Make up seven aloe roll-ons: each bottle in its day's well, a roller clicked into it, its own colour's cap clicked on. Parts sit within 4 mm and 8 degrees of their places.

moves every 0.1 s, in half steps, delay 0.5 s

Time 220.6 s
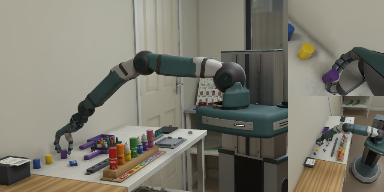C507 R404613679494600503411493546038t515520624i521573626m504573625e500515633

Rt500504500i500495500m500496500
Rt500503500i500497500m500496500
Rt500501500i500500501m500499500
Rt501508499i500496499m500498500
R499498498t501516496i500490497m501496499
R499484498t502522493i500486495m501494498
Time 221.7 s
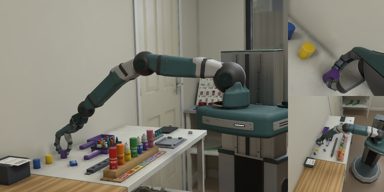C507 R403614679494600504411493545023t515528624i521567625m504566625e500516633

R577448492500506500500t503511497i499491498
R599468490500506500500t502512497i499490498
R611478487499508498500i499489497
R617482489499508498500i499488497
R615484490499510498500t501512497i499491498m500498500
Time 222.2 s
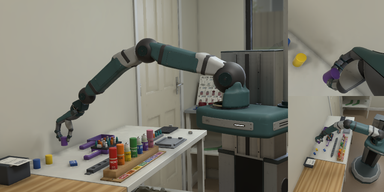C507 R406597678494600504411493546021t515529624i522567625m504565624e503503632

R615486490499510498500t501511498
R615486490499510498500t501509498i500492498m500499500
R617484489499510498500t501507498i500493498
R617484489499512498500t501505499i500495499m500500499
R615484490499512498500t501504499i500496499m500501500
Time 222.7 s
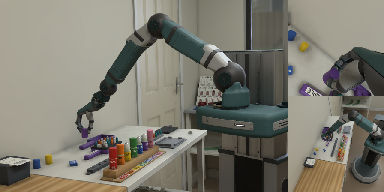C507 R433589676493600504414492551022t516528624i521566625m504565624e516479630

R615486490499512498500i499495499
R615486492499514498500t501508498i499493498m500499500
R612486493499514498500t501510498i499492498m500498500
R605490494499514498500t501511497i500491497m500497499
R586500495499512498500
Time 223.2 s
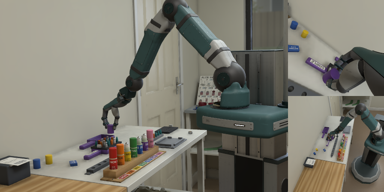C507 R462585672493600504420492559023t515527624i521567626m504565625e530464627

R566512497499510498500i500492498
R539520499499506498500t501512497i499491498
R518522501t501514496i499489497m501497499
R507516501
R503506501
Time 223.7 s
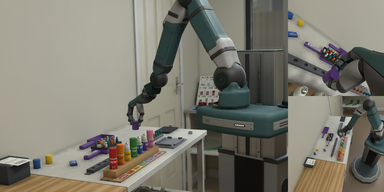C507 R487582670494600505427492568023t516528624i521566625m504565625e545454622

Rm500497499
hold
R500502500t502517495i500487496m500496498
R498510501t503528490i499480493m500492497
R498522501t504533486i499476491m500490496
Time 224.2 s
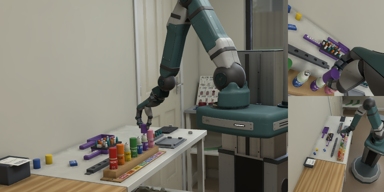C507 R497586669495600505430493571022t515528624i521566625m504565625e547454623

R498534501499500498500t504533486
R498538501t503527490i499479493m501493498
R500532500t503523492i499481494m501495498
R500522500
R500518500m500494498
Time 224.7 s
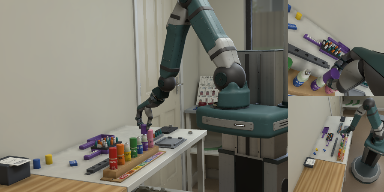C507 R497586669495600505430493571021t515529624i521566625m504564624e546455624

R500518500
R502522499t504525491i498480493
R500528500t504528489i498478492m501492497
R500526500t504532487i499477492m501491497
Rt505533486i499476491m501491497
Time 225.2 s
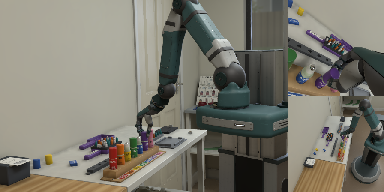C507 R496595669496600504430494571021t515529624i522566625m504564624e541460630

R501508497
R499496498
R499488498
R499484498
R502484499t504527489i500480493m500494497
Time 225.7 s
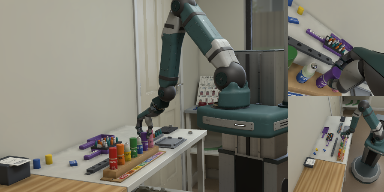C507 R496597669495600505430493571019t514530624i522566625m504562623e539462632

R500490500t503523492i500482494m500495498
hold
hold
hold
R500506500t502518494i499487496m501496498
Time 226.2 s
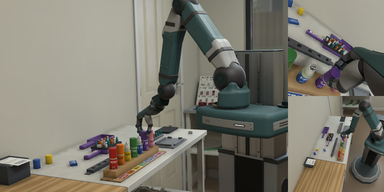C507 R496595669496600504430494571020t514529624i520566625m504562624e540460630

R500512500t501506499i500495499m500499500
R500512500t500499500i500501500m500501500
R500506500t500497500i500503500m500503500
Rt500496500i500505500m500505500
Rt501492500i499508500m500509501
Rt501494500i499504500m500507501
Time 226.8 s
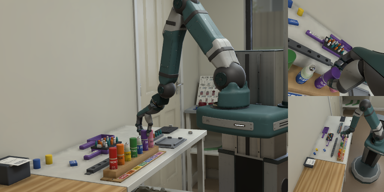C507 R496594669496600504430494571020t514529624i522566625m504562624e541460629

Rt501497500i499501500
hold
R500498500
R500484500
R497468499
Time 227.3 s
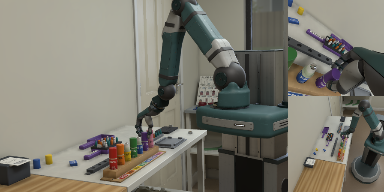C507 R496596669496600505430494571032t514523624i522572626m504569625e540461631

R484452498500498500500
R466450497500494500500
R433466495500488500500
R405490489500482500500
R387508488500480500500
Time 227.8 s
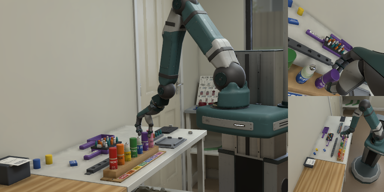C507 R496594669496600504430494571037t515520624i521573626m504572625e541460630

R382514486500480500500
R382516486501482502500
R382514486501484502500
R382516486501486502500
R379516485501486502500
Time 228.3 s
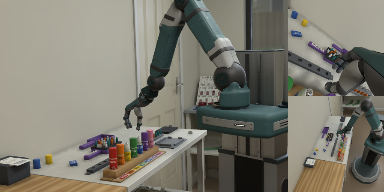C507 R481586668495600504423494564037t515520624i521573626m504573625e542457624

R379516485501486502500
R382514486501488502500
R382516486501488502500
R383516488501490502500
R383516488501490502500
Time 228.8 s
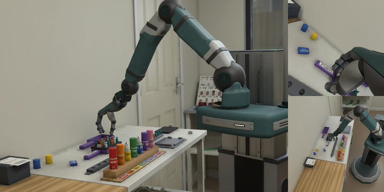C507 R454589666495600503415494553037t515520624i521573626m504573625e526466625

R383516488501490502500
R384516487501492502500
R391520488499492503500
R411528489
R434536492501496502500
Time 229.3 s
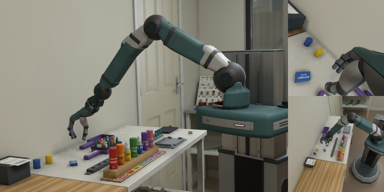C507 R421594662494600503409494542037t515520624i521573626m504573625e512481625

R462534496
R482528499
R496514500501500502500
hold
R500500500
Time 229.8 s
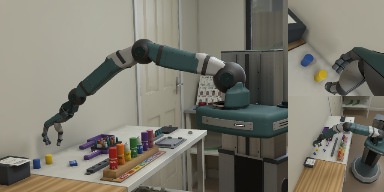C507 R395599659494600502407494536037t515520624i521573626m504573625e499504624

hold
hold
R500512500
R502524499
R502538499
R500542500
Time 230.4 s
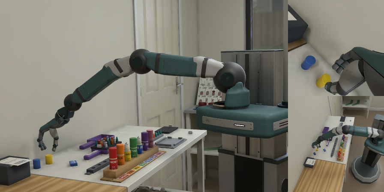C507 R391604659493600502407493535037t515520624i521573626m504573625e496513624

R500536500
R500524500
hold
R500502500
hold
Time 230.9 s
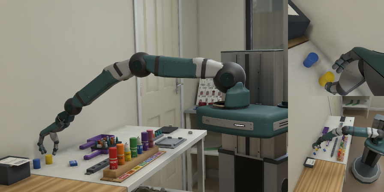C507 R391609659494600502407493535037t515520624i521573626m504573625e496516624

hold
R500500500t500505500i500494500m500495500
R500502500
Rt500505500i500494500m500495500
Rt500504500m500497500
Ri500496499m500499500
Rt501512497i500491497m500497499
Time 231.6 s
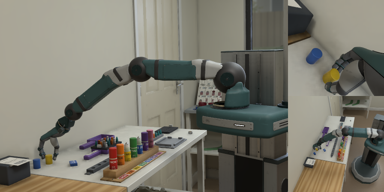C507 R391614659493600502407493535037t515520624i521573626m504573625e495521624

R500498500t502520494i499486496m501494498
R500484500t503522493i499485495
R500466500t503522493i499484495m500494498
R500440500t503521494i499483495
R506422498t503520494i499484495
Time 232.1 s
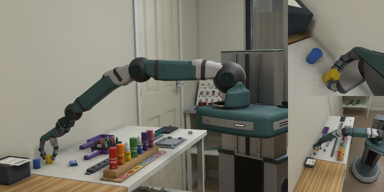C507 R391614659493600502407493535026t515526624i521567626m504566625e495521624

R520418492t503518495i499486496m500496499
R541428485t502513496i500489497m501498499
R569448478t502509498i500492498m501499500
R593466473t502506499i500493499
R607478467t502505499i499494499m500499500
